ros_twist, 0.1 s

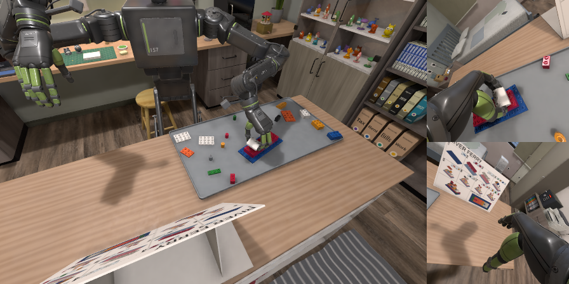R 485 -262 1116, 0 0 -100, 100 0 0, 96, tips 15 -12 123, 21 106 124, 4 106 125, -13 107 122, -28 104 102. L 524 302 865, 0 1 -100, -84 -54 0, 41, tips 16 -18 124, 23 -75 125, 6 -75 125, -10 -42 56, -22 -42 51. Base. Camera 1009 51 1390, -69 13 -71, 17 99 1

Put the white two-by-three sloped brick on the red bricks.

right_twist: {linear: {x: 0.000, y: 0.000, z: 0.000}, angular: {x: 0.00, y: 0.00, z: 0.00}}
right_gripper: {position: 0.096}
right_thumb: {thumb_x: 0.000, thumb_y: 0.000, thumb_z: 0.000}
right_index: {index_x: 0.000, index_y: 0.000, index_z: 0.000}
right_middle: {middle_x: 0.000, middle_y: 0.000, middle_z: 0.000}
right_ring: {ring_x: 0.000, ring_y: 0.000, ring_z: 0.000}
right_little: {little_x: 0.000, little_y: 0.000, little_z: 0.000}
left_twist: {linear: {x: 0.002, y: -0.012, z: -0.030}, angular: {x: -0.01, y: -0.02, z: -0.05}}
left_gripper: {position: 0.026}
left_thumb: {thumb_x: 0.000, thumb_y: 0.000, thumb_z: 0.000}
left_index: {index_x: 0.000, index_y: 0.000, index_z: 0.000}
left_middle: {middle_x: 0.000, middle_y: 0.000, middle_z: 0.000}
left_ring: {ring_x: 0.000, ring_y: 0.000, ring_z: 0.000}
left_little: {little_x: 0.000, little_y: 0.000, little_z: 0.000}
cmd_vel: {linear: {x: 0.000, y: 0.000}, angular: {z: 0.00}}
